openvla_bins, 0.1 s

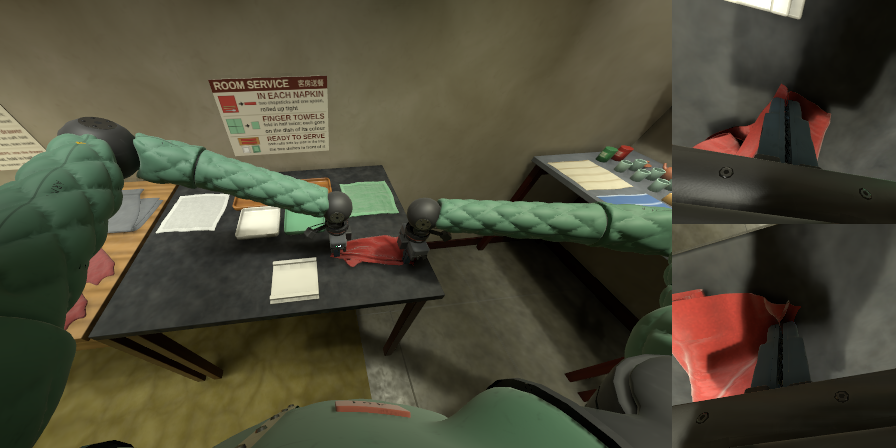R 236 118 751, 0 69 72, 11 72 -69, 2. L 2 97 769, 0 69 73, -11 -72 68, 2. Base. Head -7 46. Camera 1438, 0 -69 -72

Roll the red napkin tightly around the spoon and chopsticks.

128 128 128 128 128 128 10 128 128 128 128 128 128 10 128 128 128 128 128
